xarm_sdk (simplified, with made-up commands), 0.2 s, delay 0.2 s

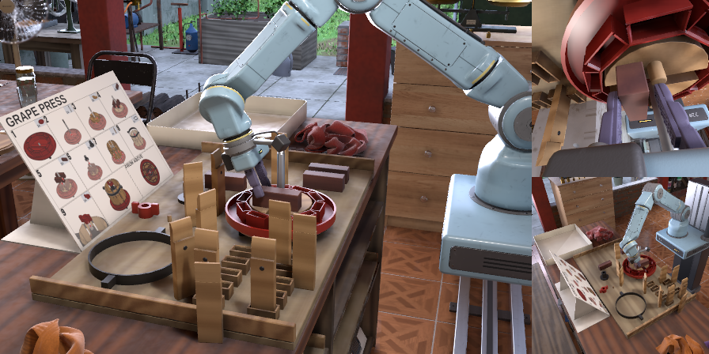R 543 163 108, -37 1 -93, -1 -100 0, 35. Base. Camera 167 1302 621, 28 -88 -37, -95 -30 0
arm.set_servo_cartesian([543.1, 162.8, 108.0, -179.7, 21.9, -0.3])
arm.set_gripper_position(415)
base.move(0.0, 0.0, 0.0)

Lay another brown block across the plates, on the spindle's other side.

arm.set_servo_cartesian([543.6, 164.1, 114.4, -179.7, 21.9, -0.2])
